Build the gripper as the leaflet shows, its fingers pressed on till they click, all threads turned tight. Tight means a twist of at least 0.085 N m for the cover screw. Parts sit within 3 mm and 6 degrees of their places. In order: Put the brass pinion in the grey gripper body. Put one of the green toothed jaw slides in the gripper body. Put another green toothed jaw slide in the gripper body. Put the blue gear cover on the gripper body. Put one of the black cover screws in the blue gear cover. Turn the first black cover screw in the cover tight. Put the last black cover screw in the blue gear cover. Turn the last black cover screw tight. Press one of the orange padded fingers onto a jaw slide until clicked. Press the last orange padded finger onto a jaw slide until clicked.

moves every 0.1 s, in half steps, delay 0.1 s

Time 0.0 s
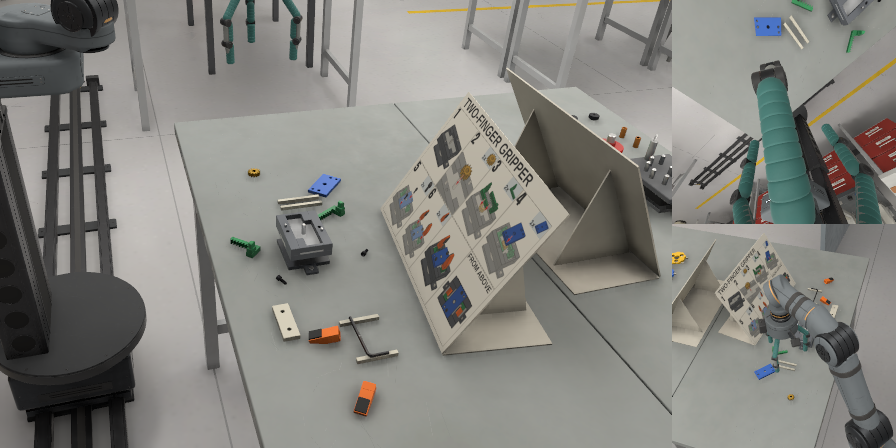C536 R467628572500600500531501405128e410555587

hold
B500497499
B500490496
B500481492
B501471488
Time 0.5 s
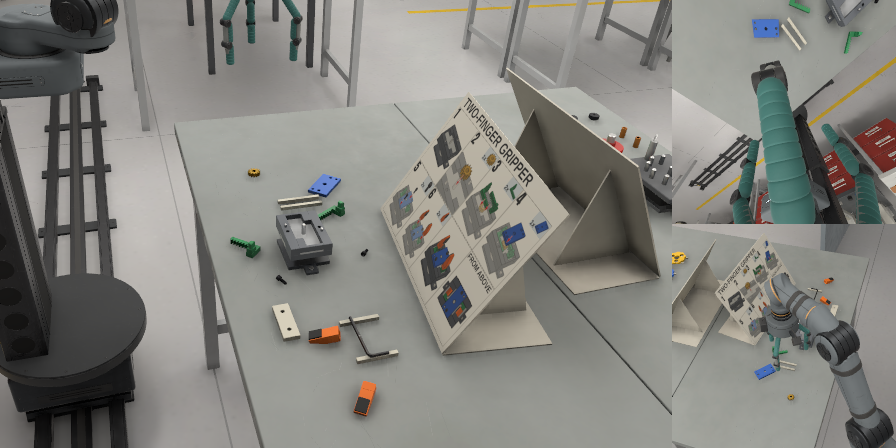C536 R468628567500600500530500404128e411555582

B501461484
B501453481
B503447478
B504441475
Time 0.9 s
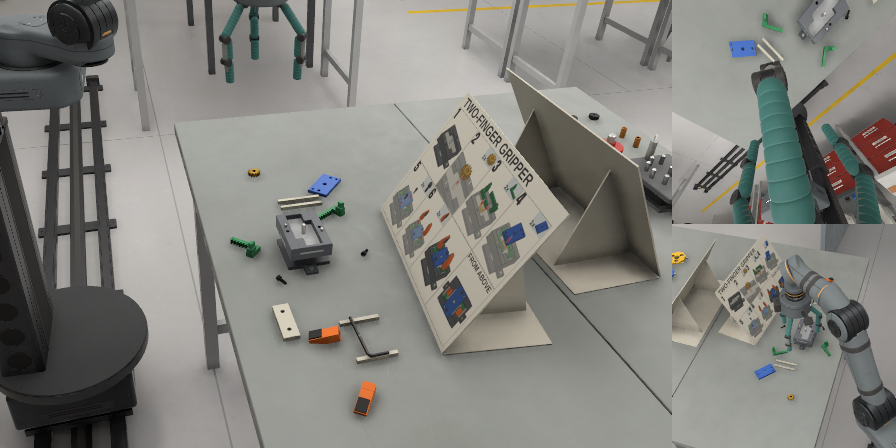C536 R472628540500600500524500403128e416555559

B505437473
B507434472
B508432472
B509431471
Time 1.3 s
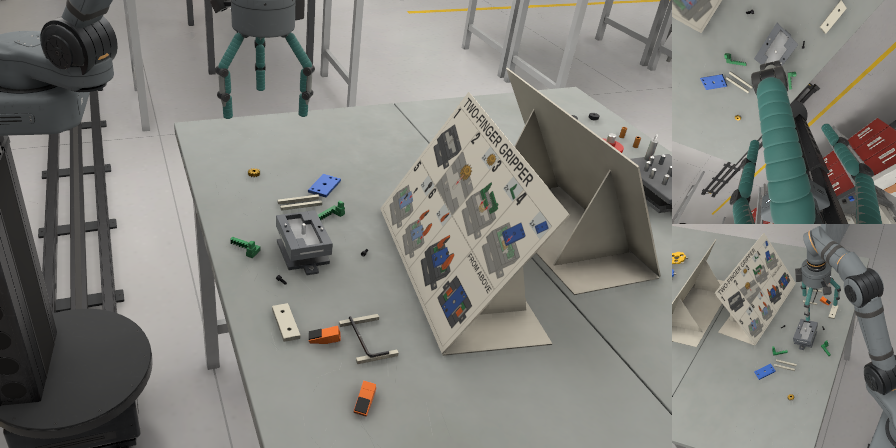C536 R477628496500600501515501401128e423555524

B511433472
B513436473
B513441475
B512446477
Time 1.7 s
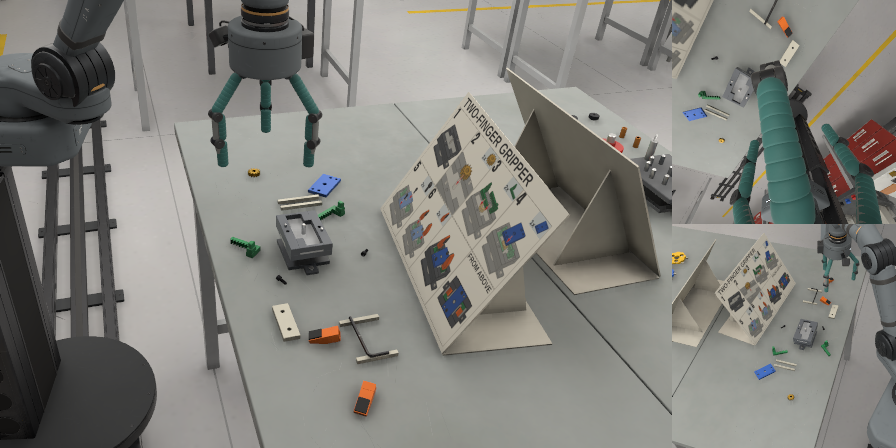C536 R482628459500600501507501400128e429555491

B511453479
B511460482
B509469486
B506477491
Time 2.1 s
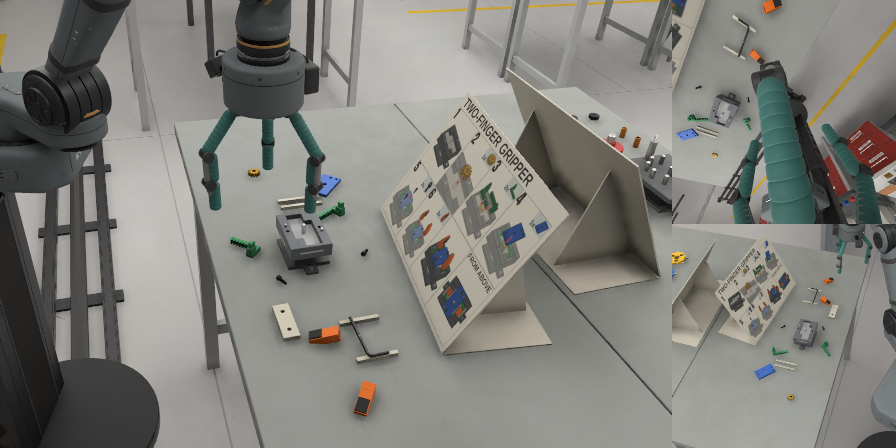C536 R483628438500600501502501400128e432555468

B504487495
hold
hold
hold
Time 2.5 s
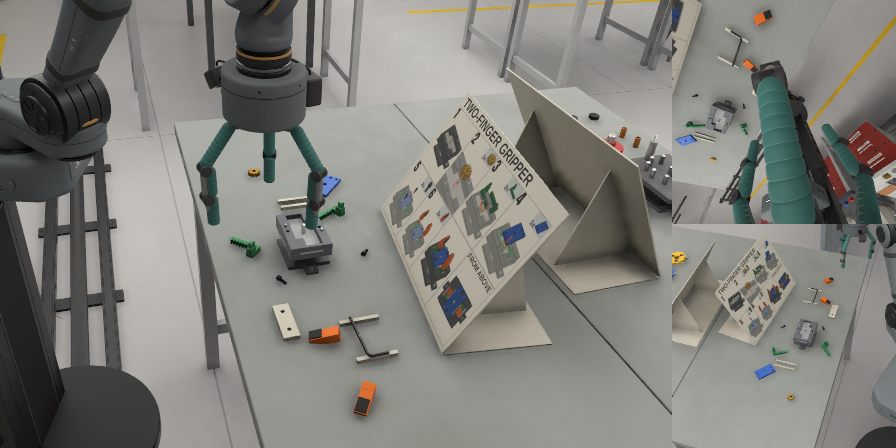C536 R483628434500600501501501400128e433555465

hold
hold
hold
hold
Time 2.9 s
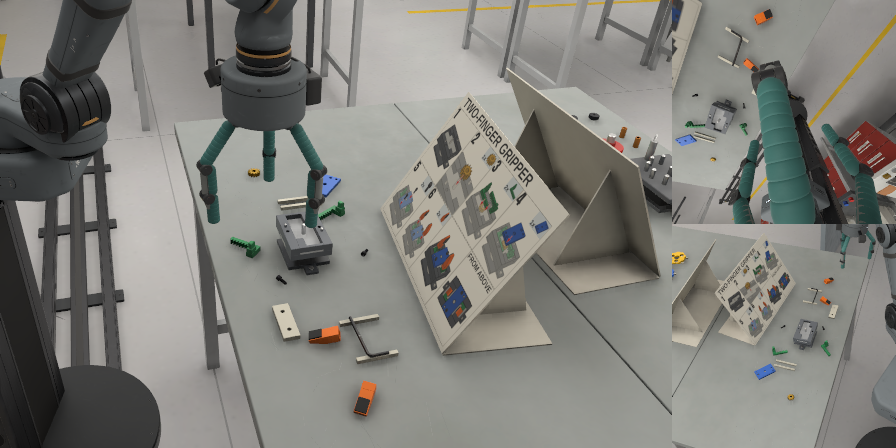C536 R483628434500600501501501400128e433555465

hold
hold
R497508516500500500460
R495516539500502500460
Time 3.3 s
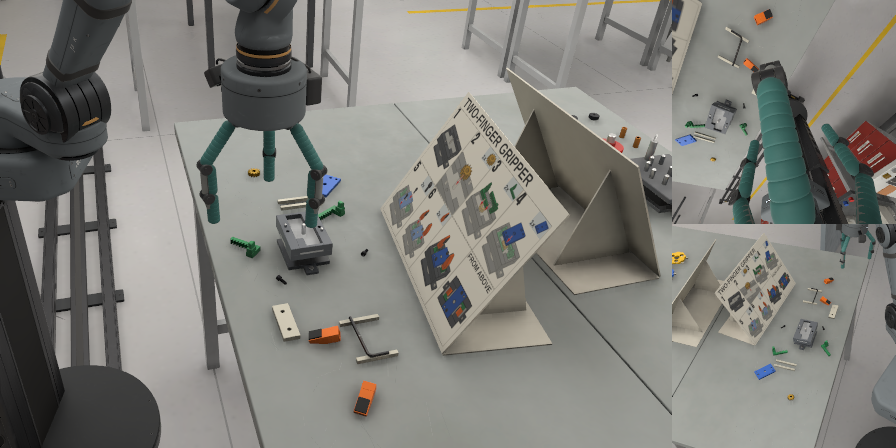C536 R483629436500600501501501400126e433555466

R491524567500502500460
R489532585500502500460
R488538595500502500460
R486540599500504500460
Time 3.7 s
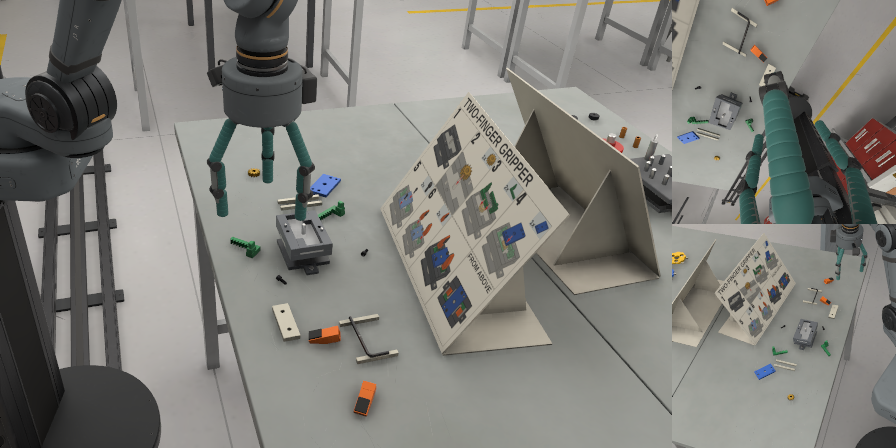C536 R481635452500600500500500400099e428550476

R486540601500504500460
R486540601500502500460
R484540604502502500460
R484540602502504502466
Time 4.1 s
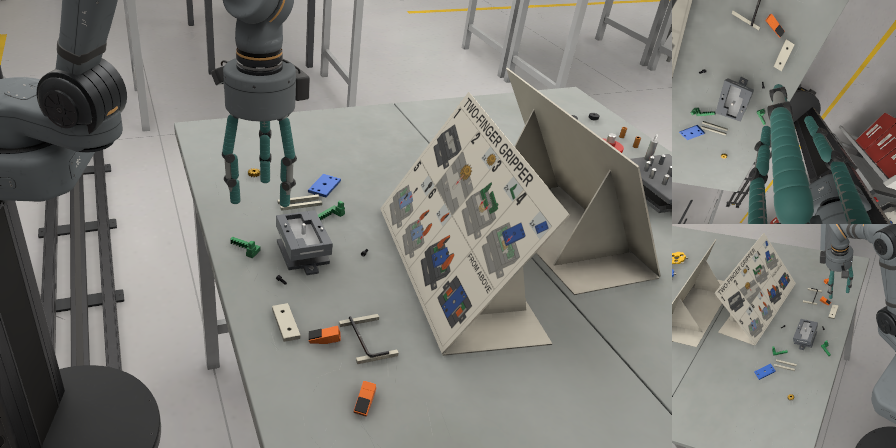C536 R478644474500600500497500400063e424548488

R486540601
R486540601500502500500
R486540603500504500500
R484540604502504500500
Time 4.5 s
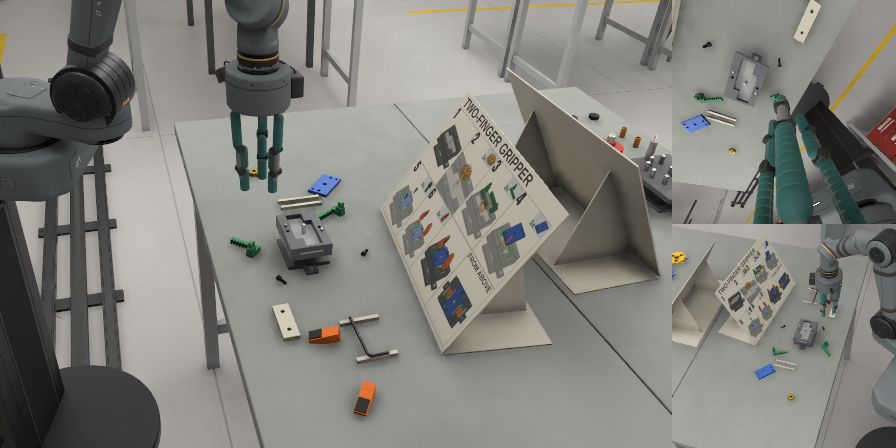C536 R474654499500600500494500400038e425547499

R486540603502502500500
R486540601502502500500
R486540601502504500500
R486540601
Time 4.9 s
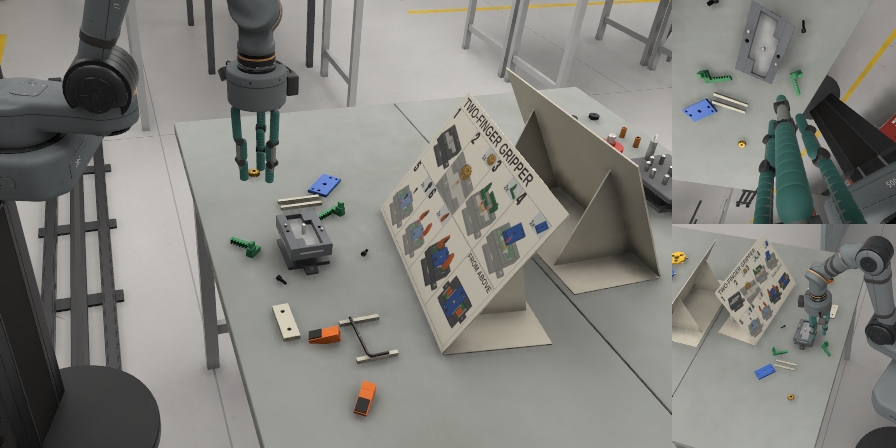C536 R471663521499600500491500400038e428548511

R486540601500502500500
R484540602500504500500
R484540604502504498500
R486540603
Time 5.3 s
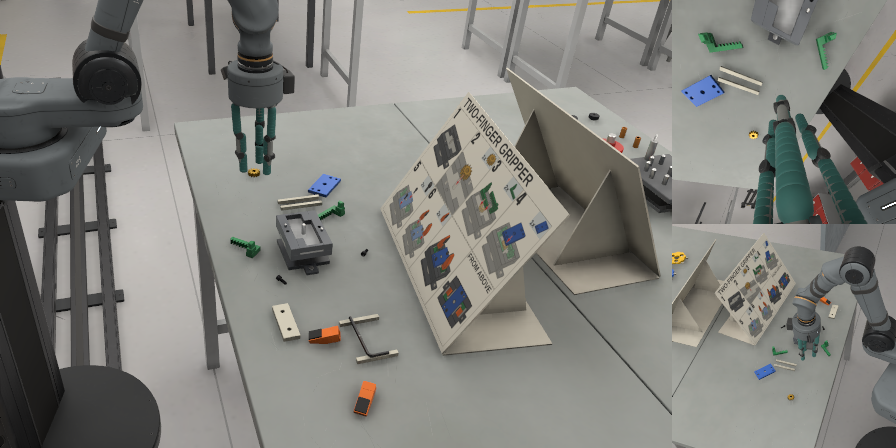C536 R468671540500600499489499401038e434551527

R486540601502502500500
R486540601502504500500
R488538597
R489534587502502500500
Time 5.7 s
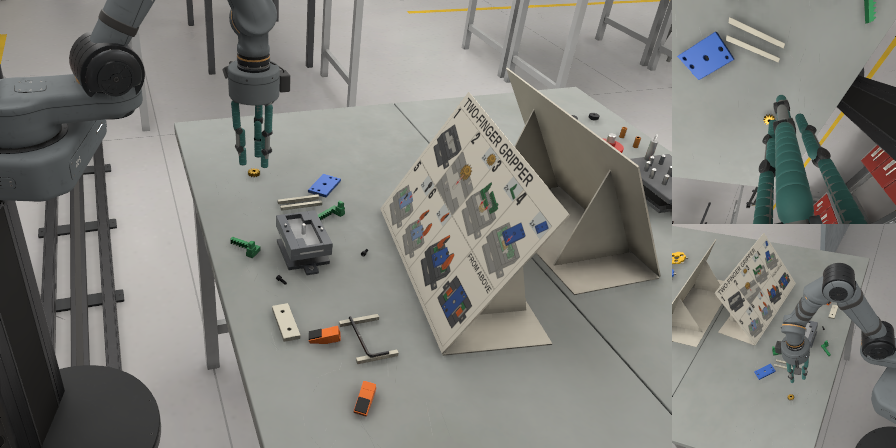C536 R464681564500600499487499401038e438556544

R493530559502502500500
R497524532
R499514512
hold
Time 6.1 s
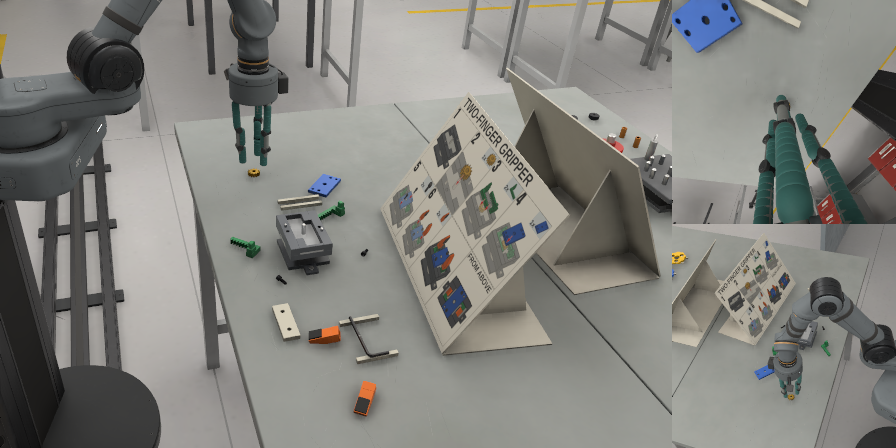C536 R464685570499600499486499401038e440560552

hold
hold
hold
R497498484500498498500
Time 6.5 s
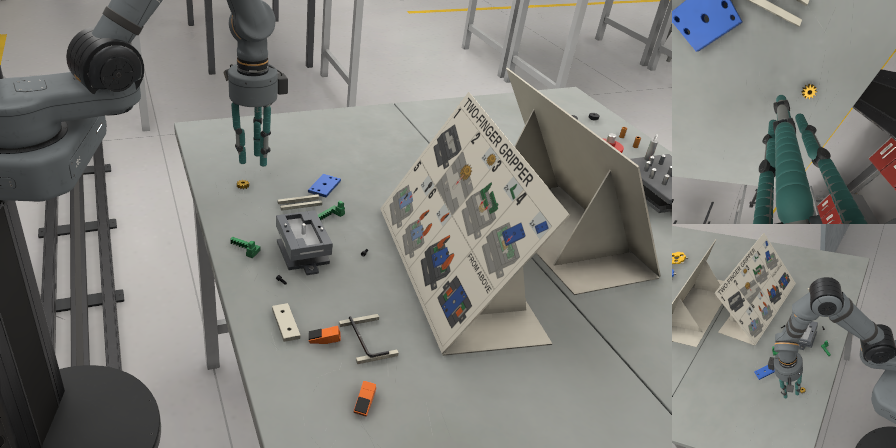C536 R463685570500600500486500401038e440560552

R491496469500496498500
R484492451500494500500
R481492443500492502500
R489502457
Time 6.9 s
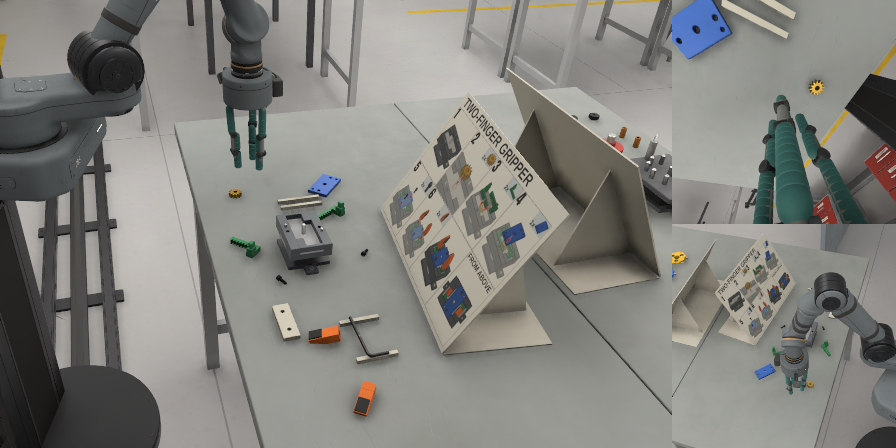C536 R460684560500600500491500400038e439557546

R494510476500496500500
R497510490
hold
hold
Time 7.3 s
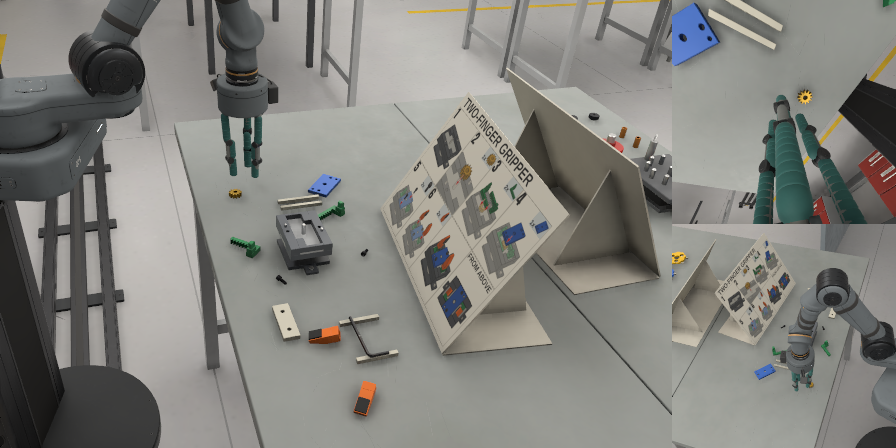C536 R460685558500600500492500400038e440557544

hold
R495498488500496500500
R492494475500492500500
R489492461500488500500
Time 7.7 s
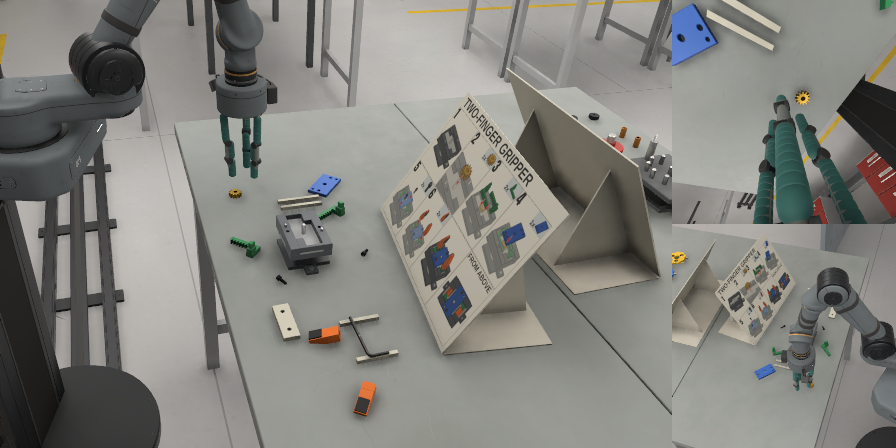C536 R459685555500600500495500400038e439556542

R486492455500486500500
R487502465498488500500
R494510480498492500500
R497510492
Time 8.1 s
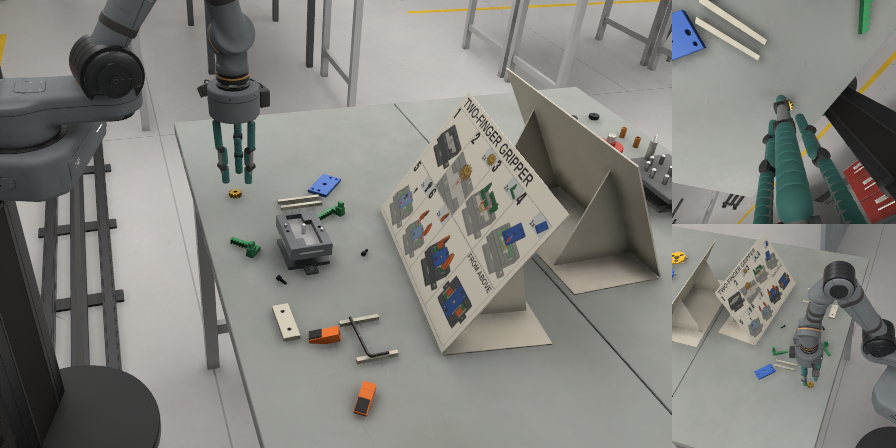C536 R457685548501600500504500400038e439555538

hold
hold
hold
R496510502500496500500
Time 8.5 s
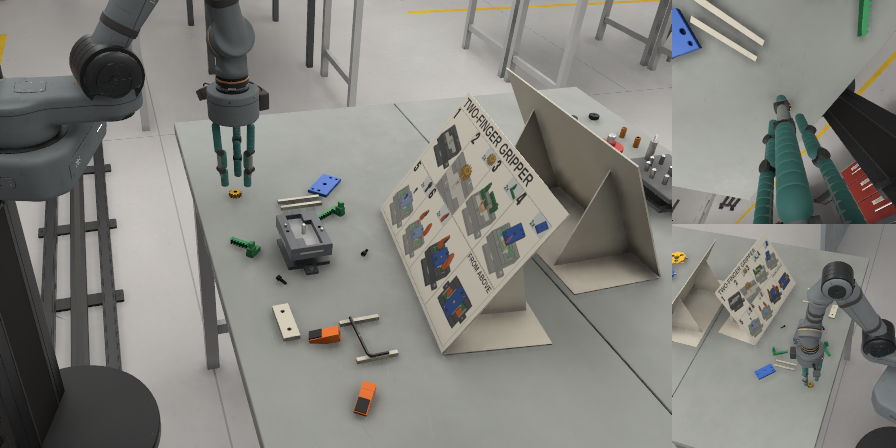C536 R457685548500600500504500400038e439555538

R492520503500492502500
R494526502
R500526500
R500524500
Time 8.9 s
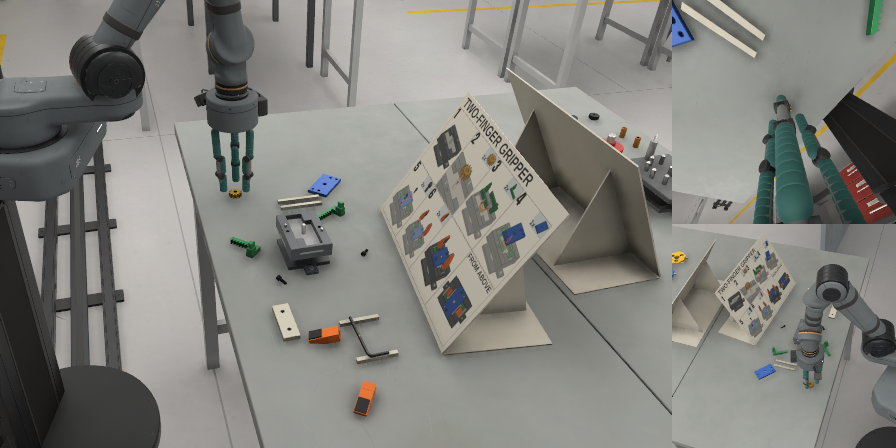C536 R456690548500600500507500400038e444559541

R500518500
R498510500
hold
hold
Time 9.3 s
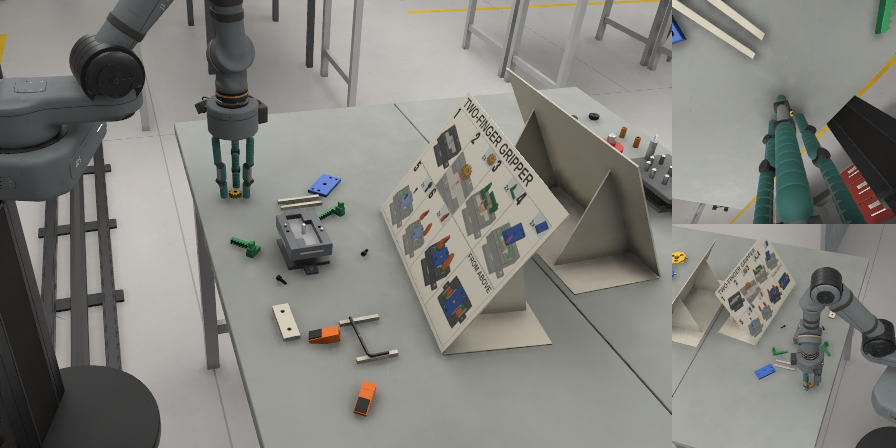C536 R456693548500600500507500400038e446561542

R500500500500500500480
hold
hold
hold
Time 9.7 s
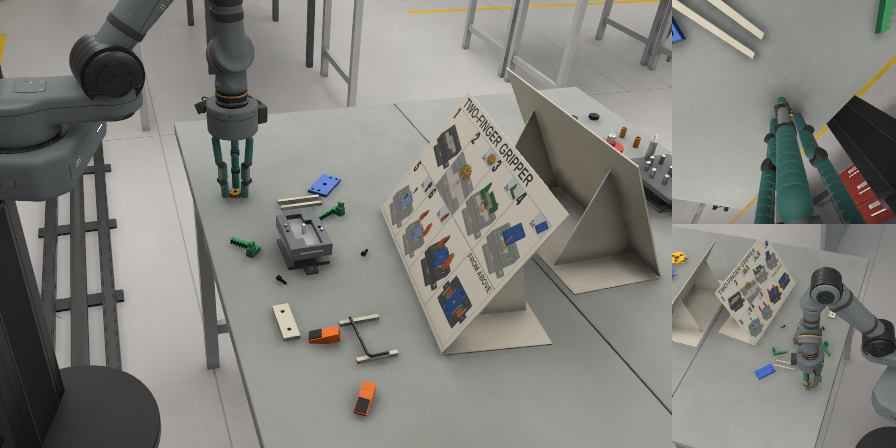C536 R456693548500600500507500400026e446561542

hold
hold
hold
R500500500500500500490
hold
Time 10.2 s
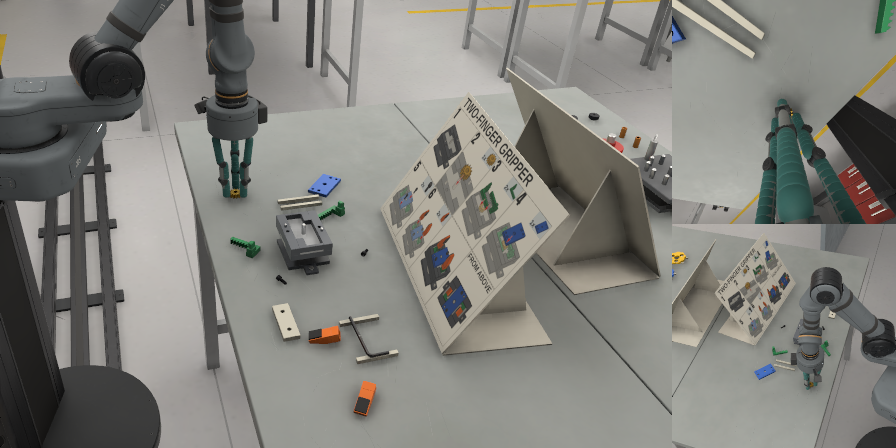C536 R456693548500600500507500400025e446561542

hold
hold
hold
R500482500
R504464496
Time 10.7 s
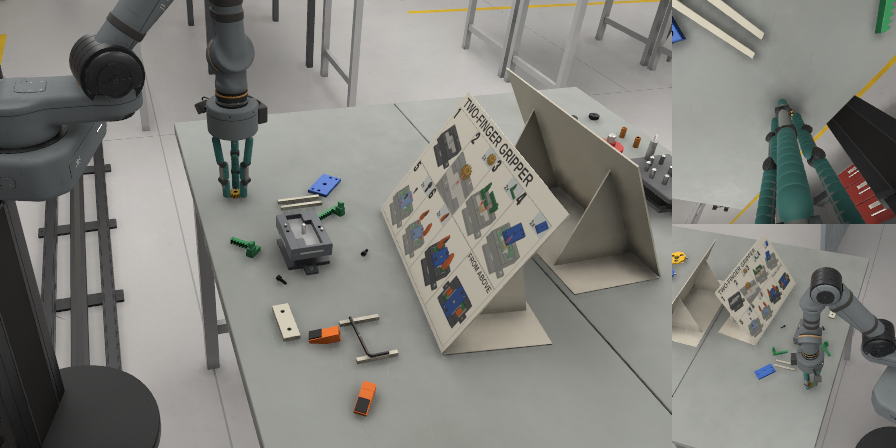C536 R456692548500600500507500400025e445560542

R516450479
R533448457
R549456438500500500500
R560466425
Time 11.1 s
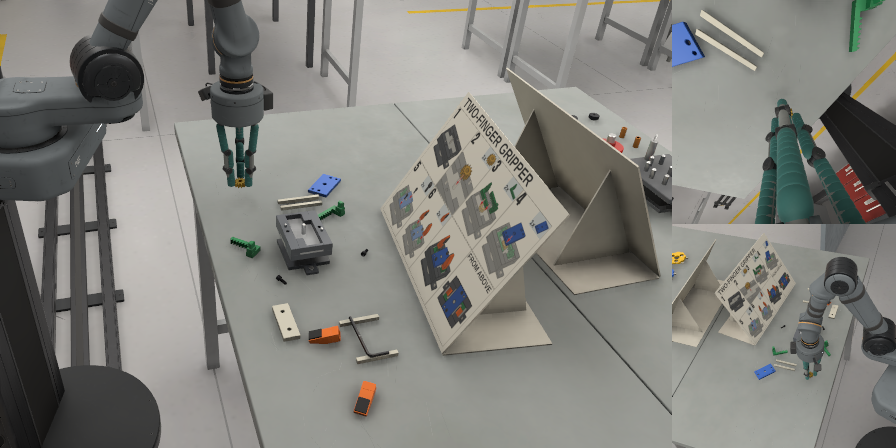C536 R462681540500600500507500400025e439553530

R564470423
R562470423
R562472421500502498500
R564476419
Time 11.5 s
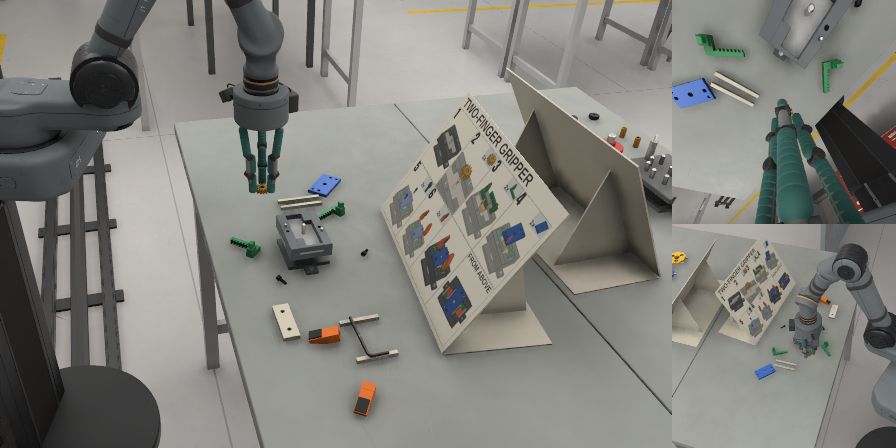C536 R475675523500600501507501400025e441553515

R564484421
R564490421
R560494427498502500500
R551498438
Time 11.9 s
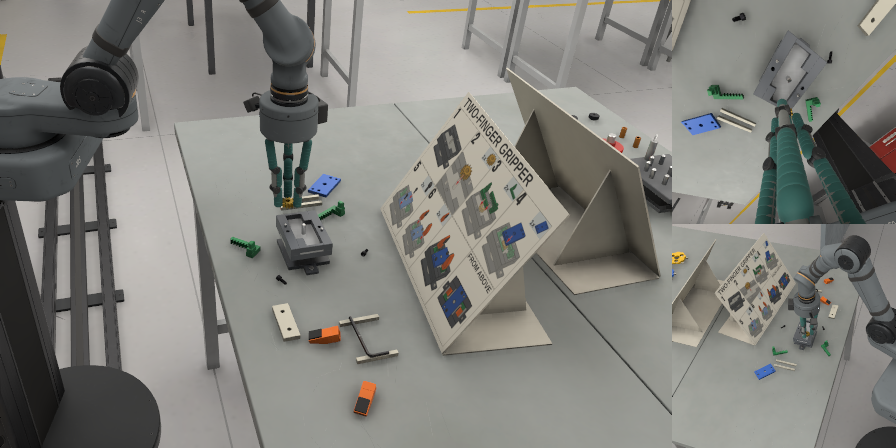C536 R489672507499600501506501400025e447556505

R531510461
R513518483
R504514496
hold
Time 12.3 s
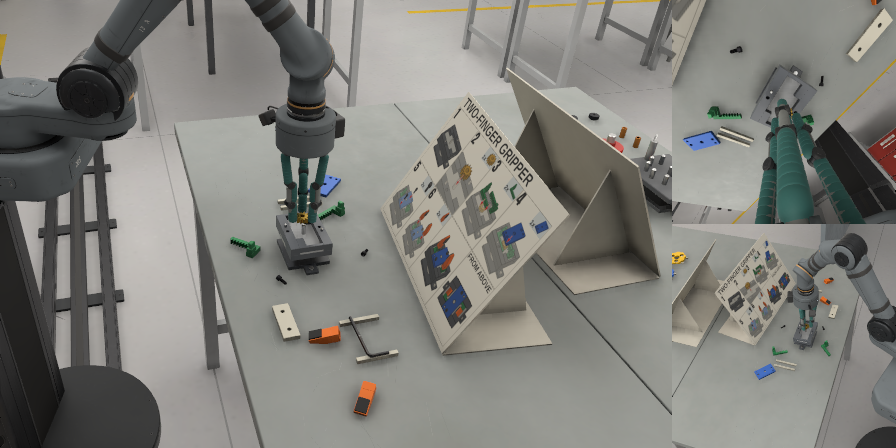C536 R493675501500600500506500400025e451559501

hold
R500502500
R502504500
R506506500
R504508500
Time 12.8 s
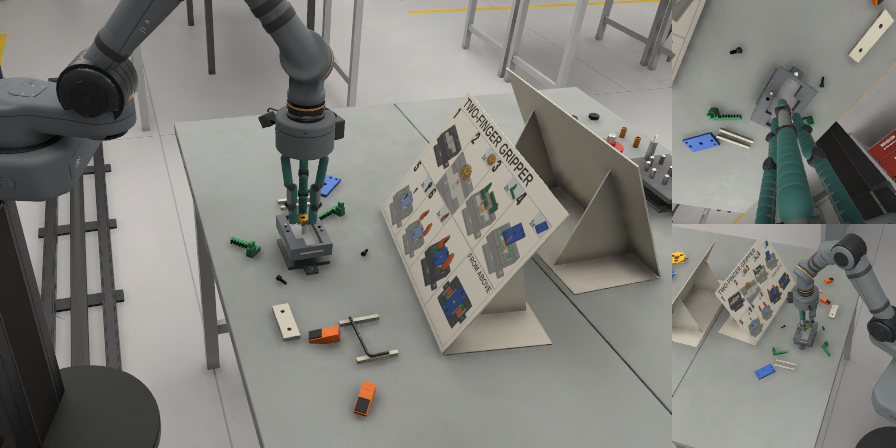C536 R494675501500600500506500400025e452559501

R502510500
R500510500
R500510500
R502512500
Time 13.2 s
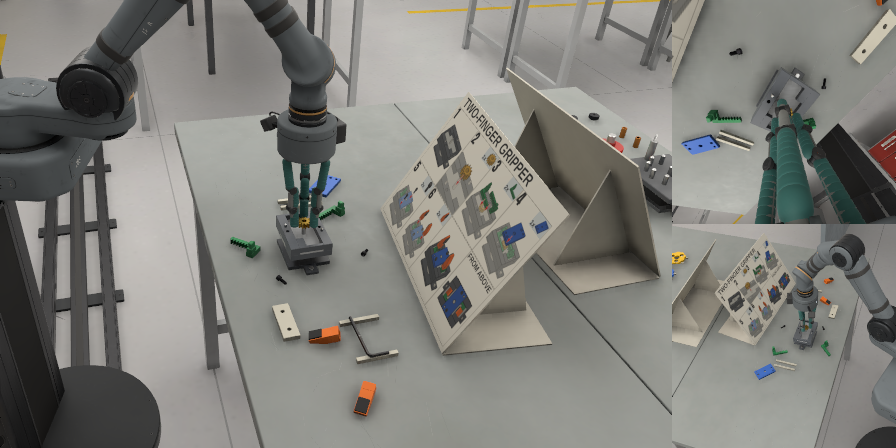C536 R494677501500600500506500400025e453560501

R502512500500498500500
R502510500
R502510500
hold
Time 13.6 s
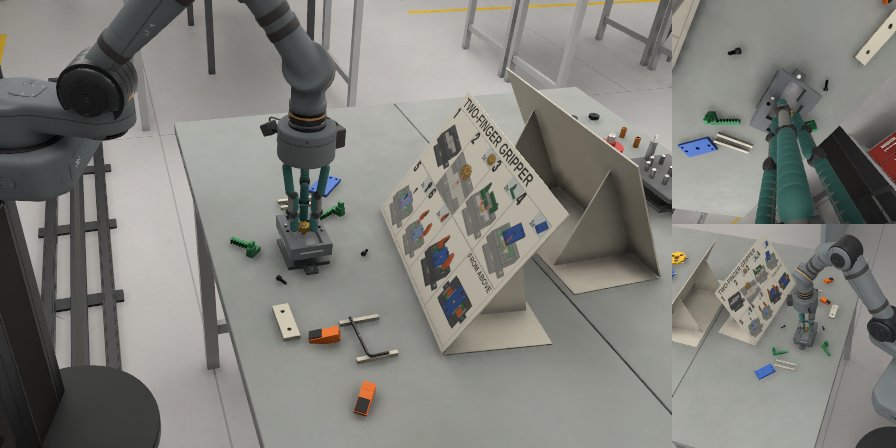C536 R494680501500600500507500400025e455562501

hold
hold
R502500500500500498510
R502500500500500500507
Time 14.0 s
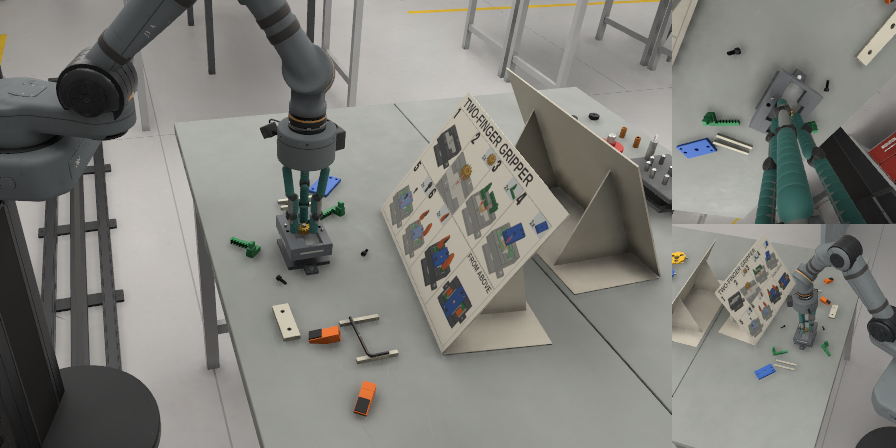C536 R494680501500600500507500400028e455562501

hold
hold
hold
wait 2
R498486498
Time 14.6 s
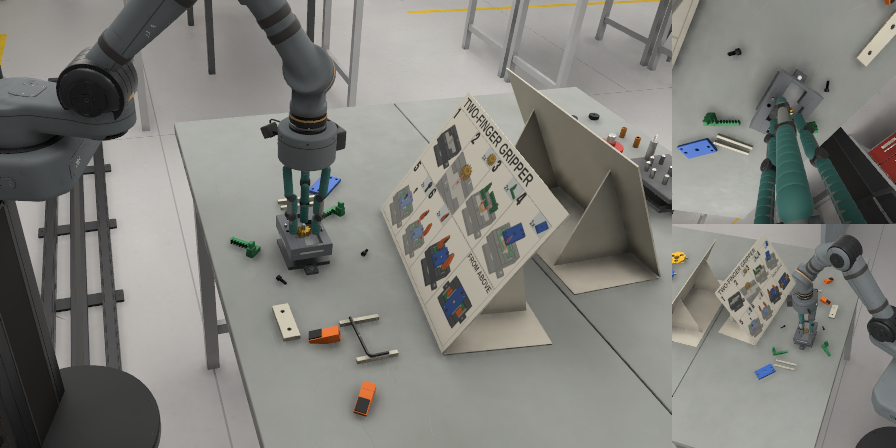C536 R494680501499600500507500400032e455562501

R492472499
R469472492
R443482487
R422492482
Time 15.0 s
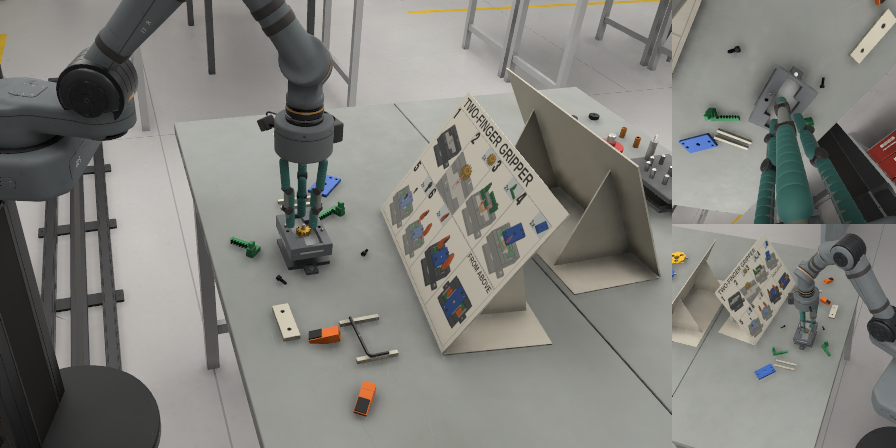C536 R488675500500600500507500400032e448557500

R416504481500498500500
R430526483
R453544490
R478546496
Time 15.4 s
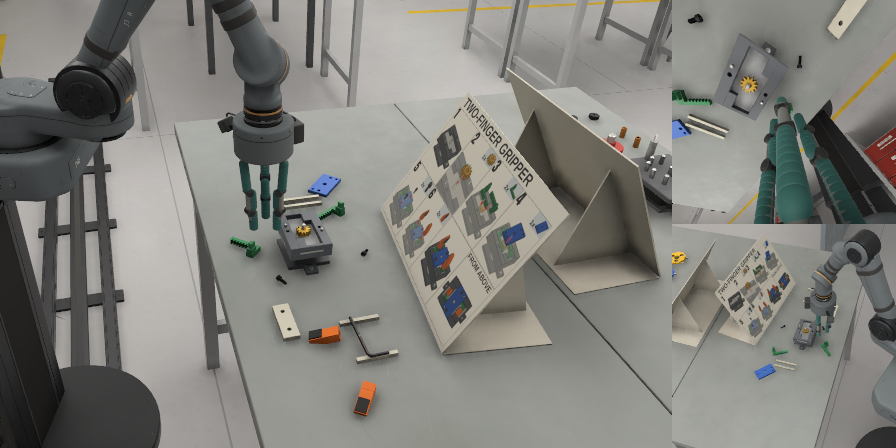C536 R473680496501600500508500400032e444554498

R492532499
R498516500
hold
hold
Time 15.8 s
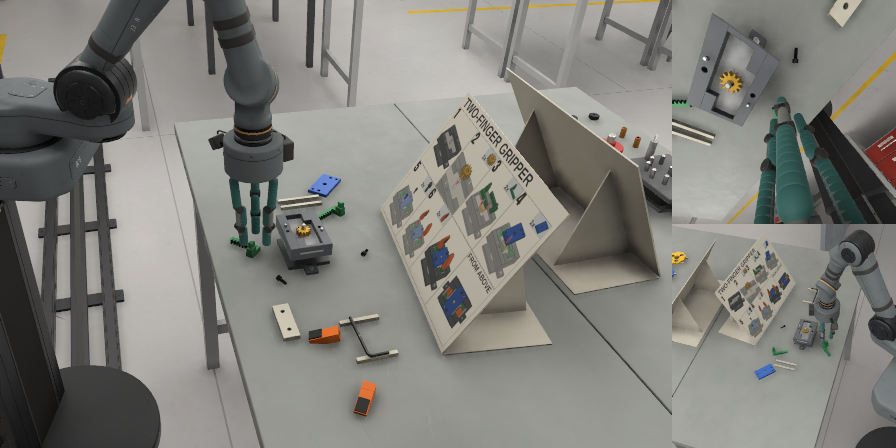C536 R472684496500600500508500400032e447556497

hold
hold
R500516500
R500532502
R500536502
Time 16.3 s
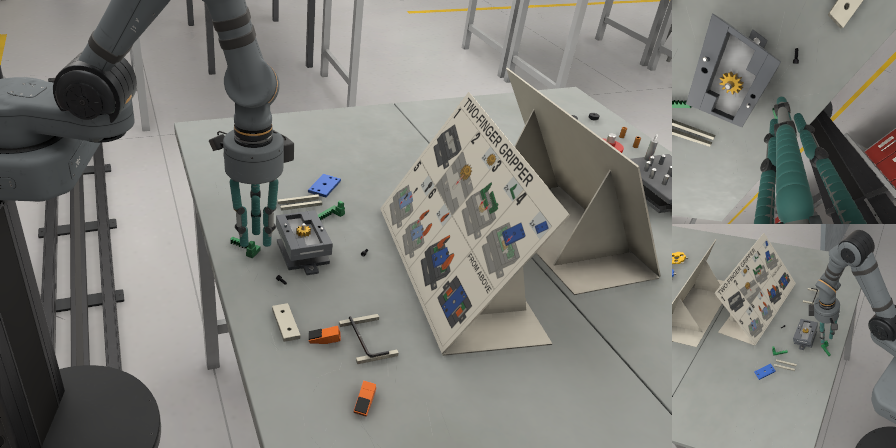C536 R472687496500600500508500400032e450559497

R500528502
R498514500
R498504500
hold
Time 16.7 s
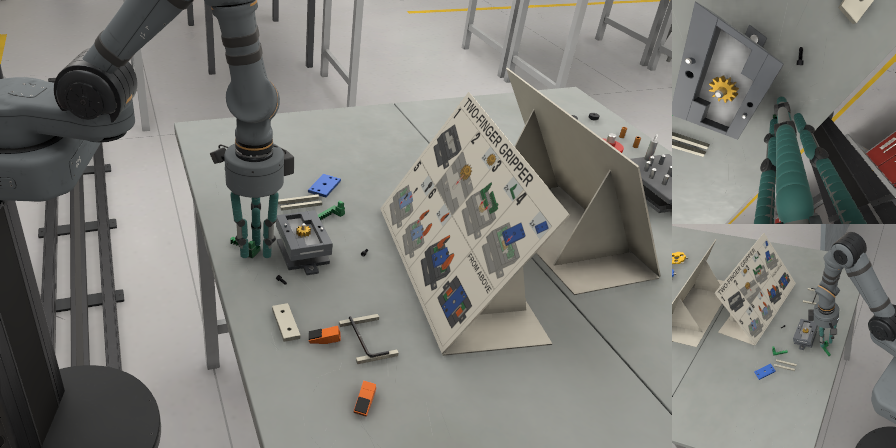C536 R472691496500600500508500400032e454561497

R500500500500500500482
hold
R500500500
hold
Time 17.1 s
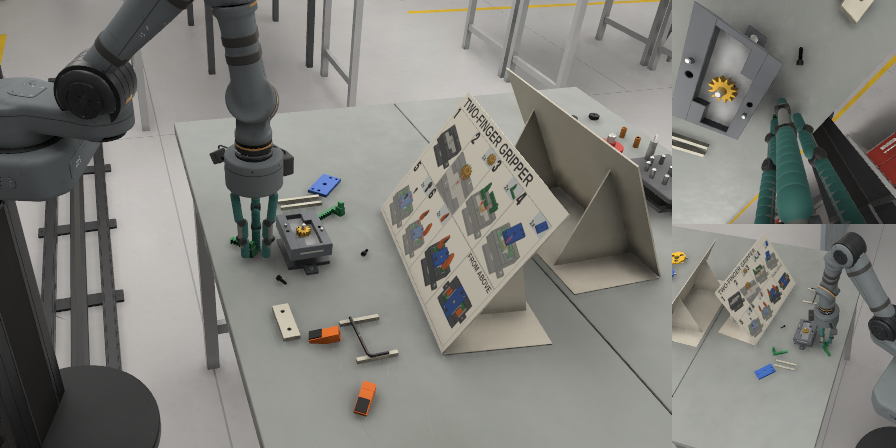C536 R472692496500600500508500400021e454561497

hold
hold
R500500500500500500492
hold
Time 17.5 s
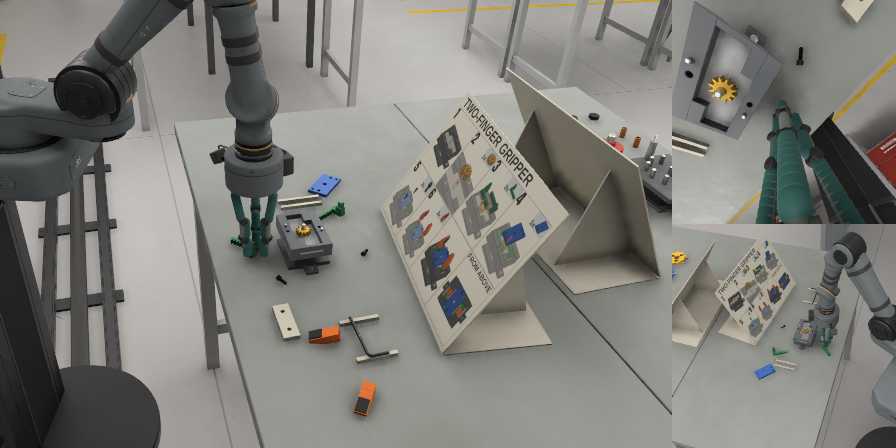C536 R472692496500600500508500400020e454561497

hold
hold
hold
R500482500
R500462500
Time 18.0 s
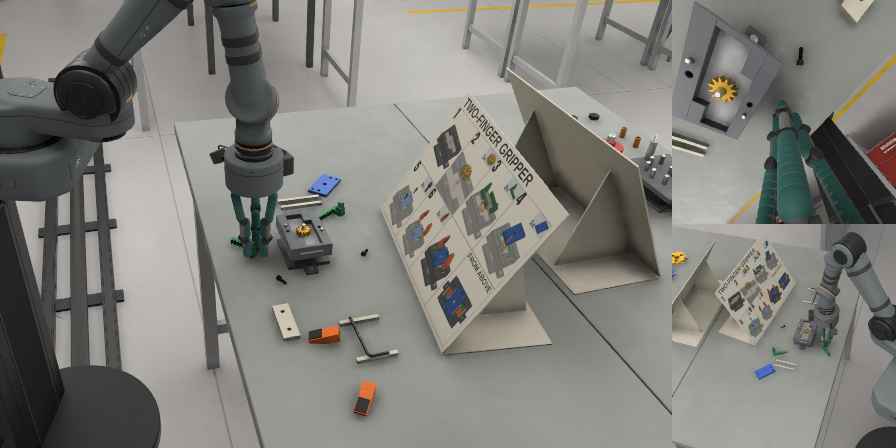C536 R472690496500600500508500400019e452560497

R500442500
R506428498500506500500
R529428492498526500500
R553442488498550500500
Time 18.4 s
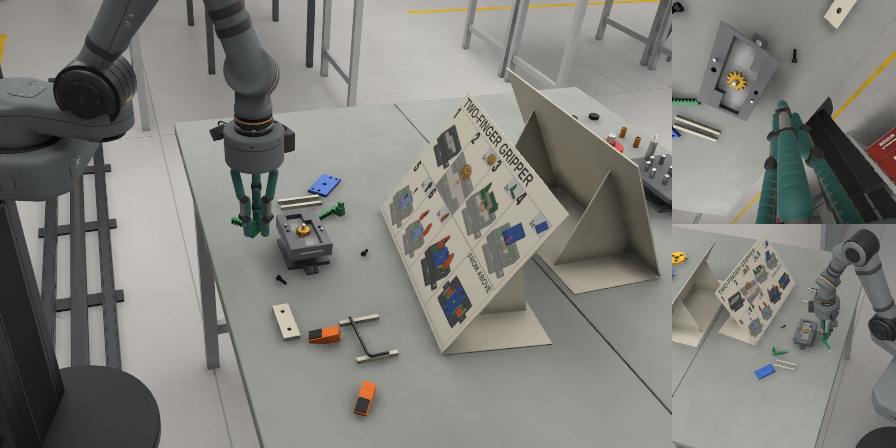C536 R474676496501600500500500400019e441553498

R579468482500570502500
R594490476500582500500
R591506479498578498500
R571514482498562496500
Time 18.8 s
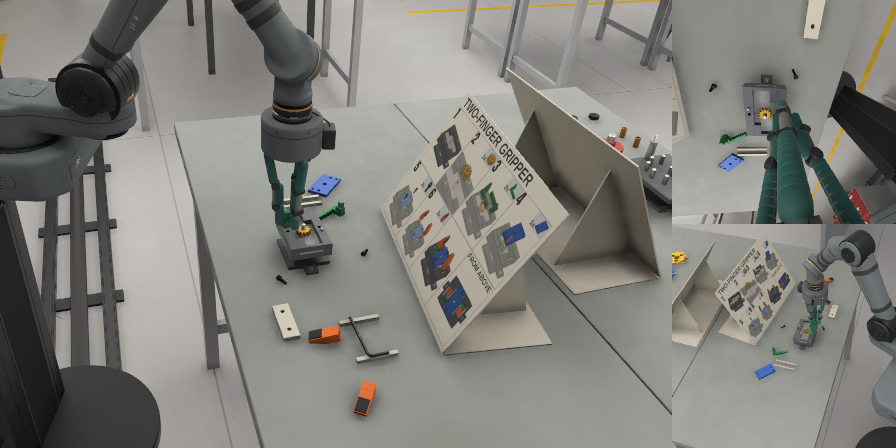C536 R492672492499600499447499415019e450558498

R541520491498538496500
R516524497
R504518500
R500506500
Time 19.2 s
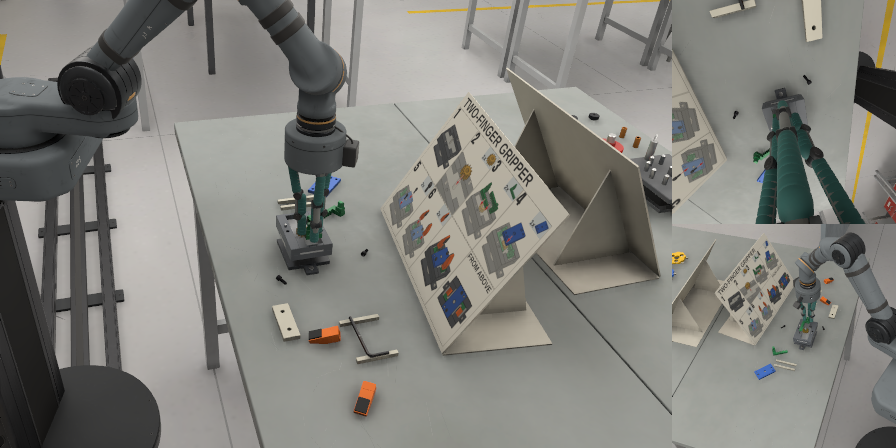C536 R498677490500600498434499425019e455562498

R498500500500502500500
hold
hold
hold
R500504500502498500500
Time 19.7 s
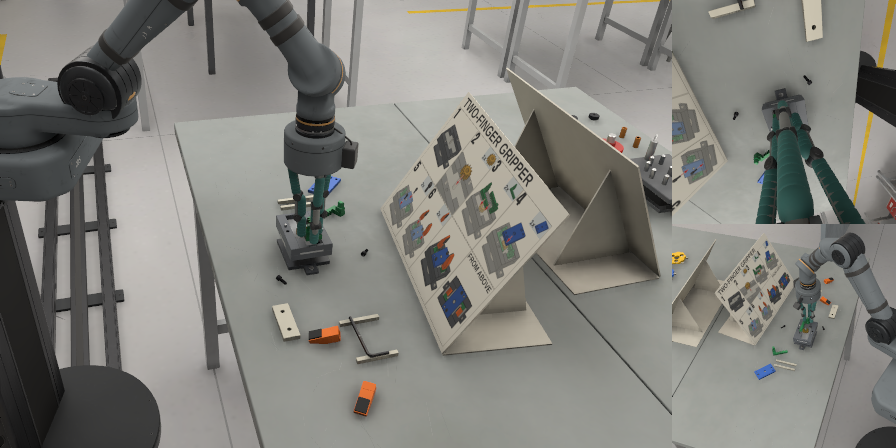C536 R498677490500600498433499426019e455562498

R500508500
R500510498502500500500
R502510500
R500510500
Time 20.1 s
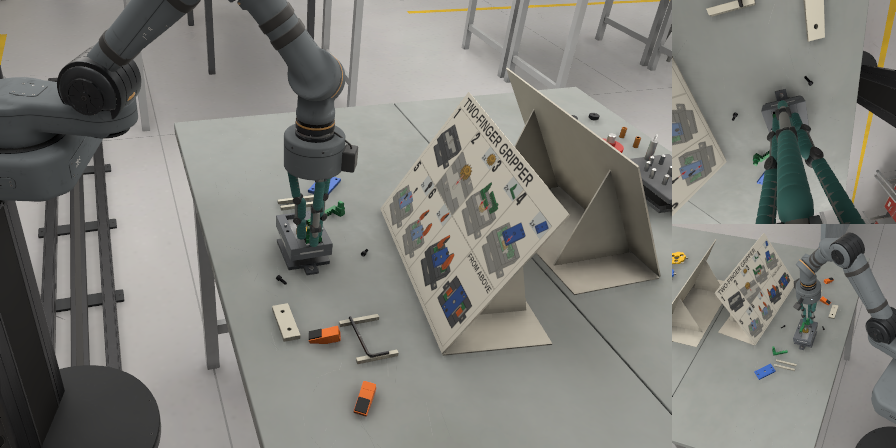C536 R498679490500600500434500425019e456563497

R500510500
R500510500
R500508500
R500504500
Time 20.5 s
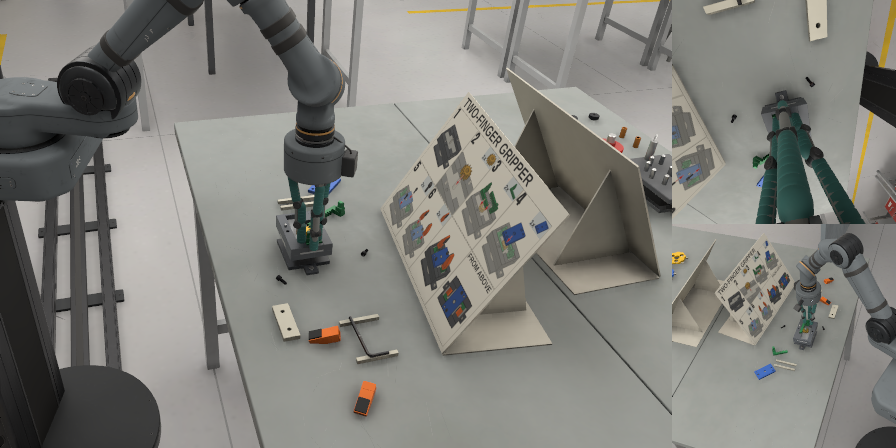C536 R498680490500600500434500425019e457564497

R500500500
hold
hold
hold
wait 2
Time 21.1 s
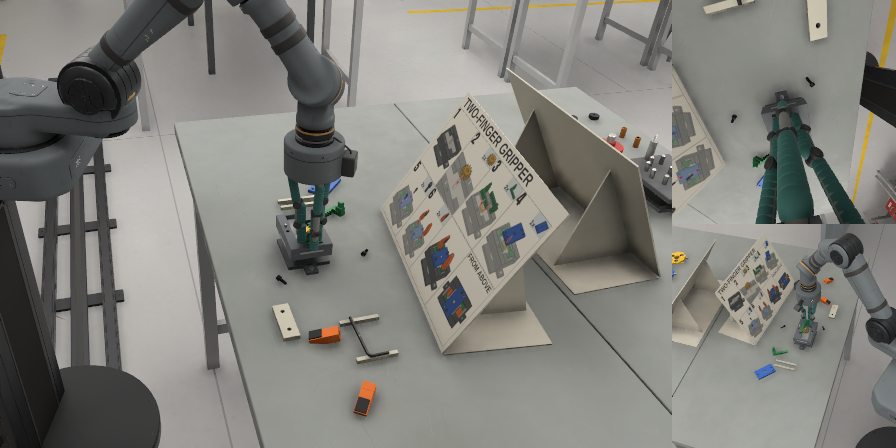C536 R498680490500600500434500425019e457564497

R500500500500500500510
hold
hold
hold
